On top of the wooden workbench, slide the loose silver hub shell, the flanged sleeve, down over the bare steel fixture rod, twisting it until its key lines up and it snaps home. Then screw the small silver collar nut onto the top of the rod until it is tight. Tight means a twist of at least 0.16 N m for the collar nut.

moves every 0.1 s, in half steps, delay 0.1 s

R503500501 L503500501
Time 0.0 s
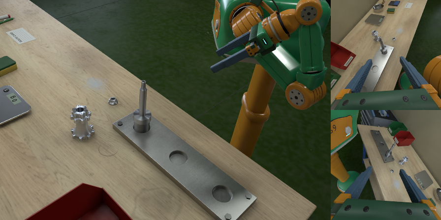C542 R499603512502561421408471475080e529602577 L540609424430570517529506595080e596616406

L501498502
L494492501503502501500
L480482500508506503500
L465470500513510505500
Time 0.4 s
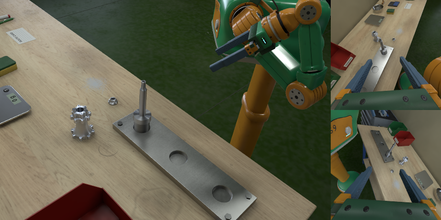C542 R499603512502561421408471475080e529602577 L538607424430569520531504595080e595614404

L448460500519512505500e464472466
L429454502525512502500e450464458
R500500500 L410456504528512499500e441460458
L393466504528508495500e430454463
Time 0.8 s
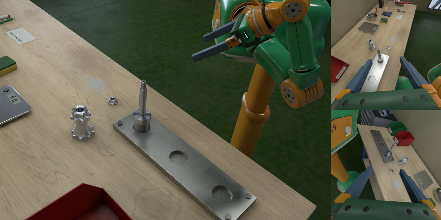C542 R499603512502561421408471475080e529602577 L523598424434565539540487591080e584606396

L374480506528502488500e419454467
L358504509523494483500e413452479
L351534512517488478500e406456488
L351564512505484476500e402460499
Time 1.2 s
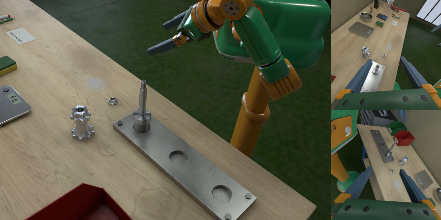C542 R499603512502562421408471475080e529602577 L494600427445567550536465587080e564595391

L360592508494480476500e403468511
L374612501483478477500e405474521
L393620494474480481500e412478529
L413618485467482488500e423484533
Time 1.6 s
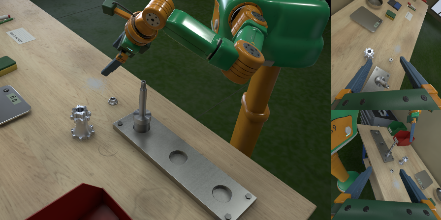C542 R499603512502562421408471475080e529602578 L466623429454581536518469593080e543589396

L433606481464488492500e432492535
L449588478464492496500e441494536
L461568480467496499500e453498533
L472546481475498502500e465500526
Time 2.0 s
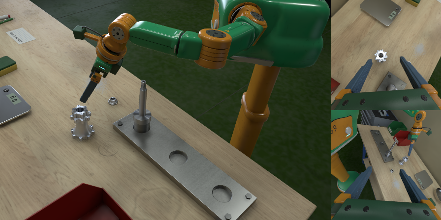C542 R499603512502562421408471475080e529602578 L454643425457589513512492599080e530588404

L484528487482498503500
L493512494
L499504498496500502500
hold
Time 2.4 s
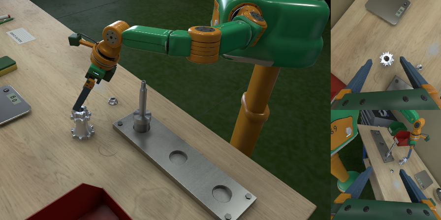C542 R499603512502561421408471475080e529602578 L451647424456590505512500599080e528588406

hold
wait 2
L503498503
L505498502
L507498501
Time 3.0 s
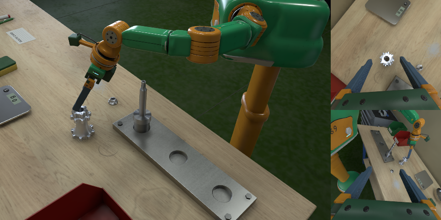C542 R499603512502561421408471475080e529602578 L451647424456590505512500599080e528588406

hold
hold
hold
L497518503500500500494
L493534503500500500488
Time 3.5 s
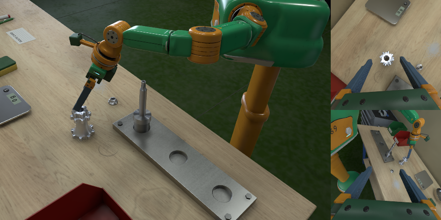C542 R499603512502561421408471475080e529602578 L452647424456589505512500599078e528588406

L491542504
L493542503500498500496
L494536502
L496528502501500502494
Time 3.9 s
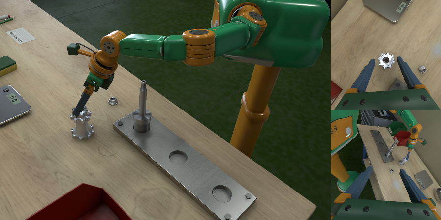C542 R499603512502561421408471475080e529602578 L449656425456590505511500599064e525592408

L500518500
L503512501
hold
hold
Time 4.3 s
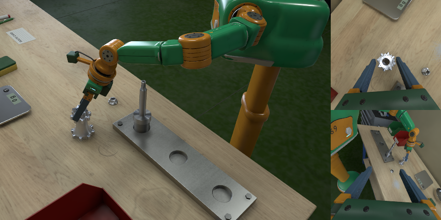C542 R499603512502561421408471475080e529602578 L449660425456590506512499599058e524594408

hold
L503498501500500500460
L504498500500500500460
L504500500500500500460
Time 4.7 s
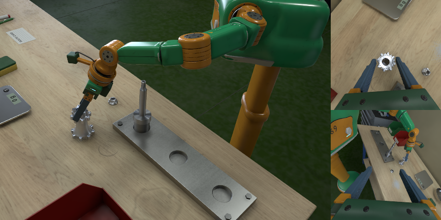C542 R499603512502561421408471475080e529602578 L449660425456590506512499599041e524593408

L504500500498500501490
L503500501498500501490
L503500501500500500490
hold
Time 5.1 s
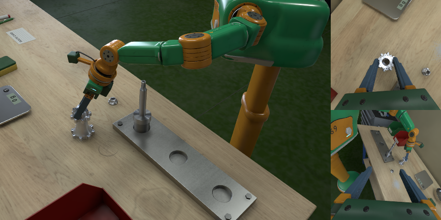C542 R499603512502561421408471475080e529602578 L449660425455589505511500599041e524594408

hold
hold
hold
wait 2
L504468498500496500500
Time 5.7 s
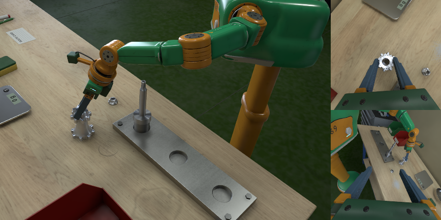C542 R499603512502561421408471475080e529602578 L449660425456589506511500599041e524593408

L504436500500492500500
L510410502500488500500
L519398505498486501500
L537398506499486503500
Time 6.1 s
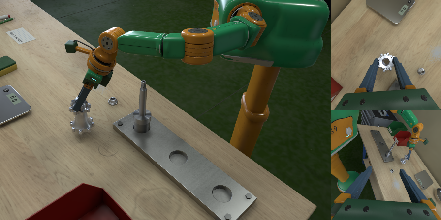C542 R499603512502561421408471475080e529602578 L450647424456590502505500600041e527586407

L551404508501486502500e533458486
L560410509502486499500e536460487
L562412508502486499500
L562412508500486500500
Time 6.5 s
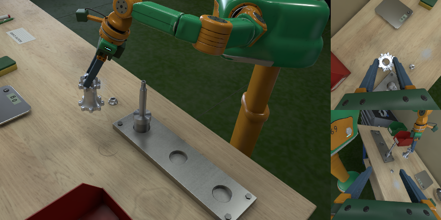C542 R499603512502561421408471475080e529602578 L460627425456590498495500600041e535579404

L565414509500486500500
L567418510500486500500
L574426510500486500500
L583452512500486500500
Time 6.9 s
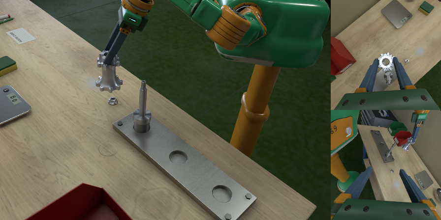C542 R499603512503561421408471475080e529602578 L474609426456589493485500599041e541574402

L591478513500486500500
L583496510500490500500
L564502507501492497500
L537500506
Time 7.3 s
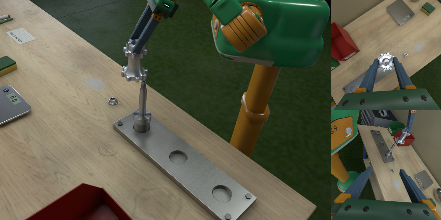C542 R499603512502561421408471475080e529602577 L491605428455589489477500597041e547575399

L515498504
hold
hold
L503512503
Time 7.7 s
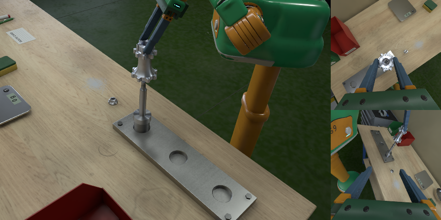C542 R499603512502561421408471475080e529602577 L493605428457590489475500597041e548575399

L502526504
L502532504e505508496
L503530503
L503524501
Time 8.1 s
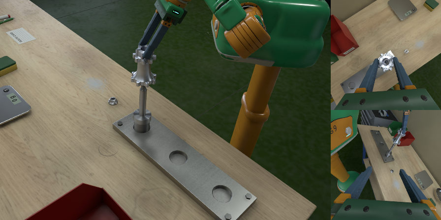C542 R499603512502561421408471475080e529602577 L493610429457590489475500597041e549577397

L505520502
L505512502
hold
hold
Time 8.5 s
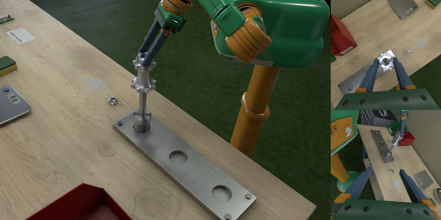C542 R499603512502561421408471475080e529602577 L493614429457590489475500597041e549579397

hold
L503498501
L503502501
L503506501
L504508500
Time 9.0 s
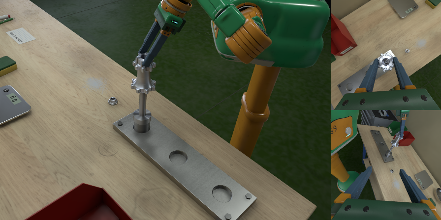C542 R499603512502561421408471475080e529602577 L493615429457590489475500597041e549579397

L504506500
L503506501
L503506501
L503506501
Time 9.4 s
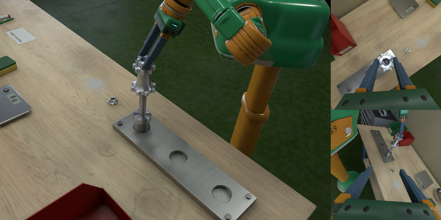C542 R499603512502561421408471475080e529602577 L493617428457590489475500597041e549580396

L503504501
hold
L505498502
hold
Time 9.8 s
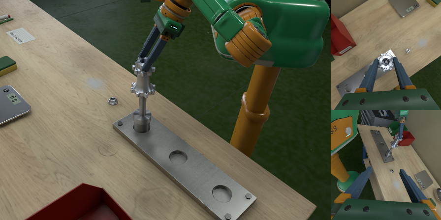C542 R499603512502561421408471475080e529602577 L493618428457590489475500597041e549580396

hold
L503516501500492500500
L503534501500484500500
L503542501500480500500
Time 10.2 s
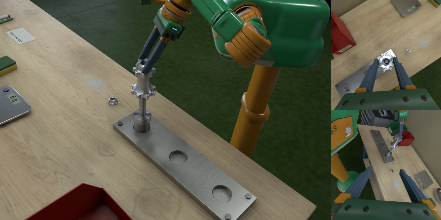C542 R499603512502561421408471475080e529602577 L493622428458590486470500595041e548581396

L504542500500480500500
L505542502500480500500
L505542502502480499500
L504540500502480499500
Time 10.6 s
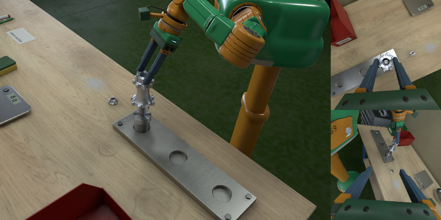C542 R499603512502561421408471475080e529602577 L493631428460590480456500590041e545582397

L504536500500480500500
L505530502500480500500
L505524502500482500500
L504512500500488500500
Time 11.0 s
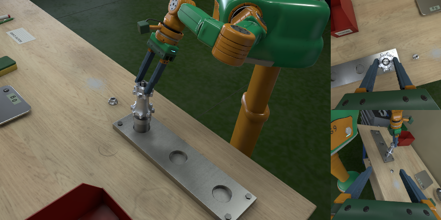C542 R499603512502561421408471475080e529602578 L494639428464590474443500582041e541582399

L503502501e495492504
Le499492503
hold
L503498501500498500500
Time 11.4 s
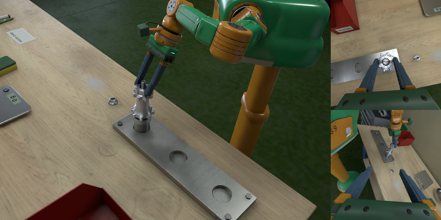C542 R499603512502561421408471475080e529602578 L493639428464590474441500581041e541581399

L503502501500492500500
L504508500500484500500
L504512500500480500500
L504512500500480500500
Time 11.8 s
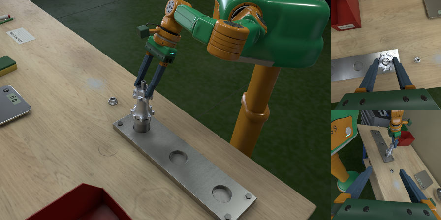C542 R499603512502561421408471475080e529602577 L494640428466589470434500575041e538580401

L504516500502480499500
L502516499502480499500
L499516498503486497500
L500516500
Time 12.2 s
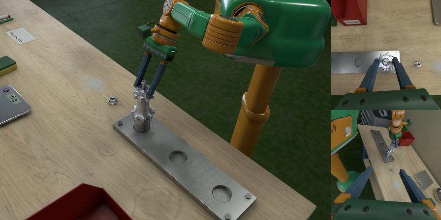C542 R499603512502561421408471475080e529602577 L494641428470589466426500567041e535579403

hold
hold
L502516499
hold
hold
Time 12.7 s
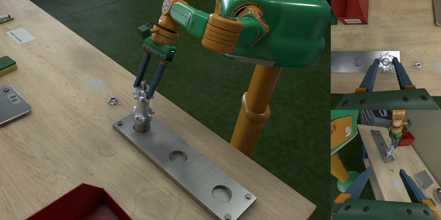C542 R500603512502561421408471475080e529602577 L494641428470589466425500566041e535579403

hold
L503510501
L503504503
L503500503
L503498503
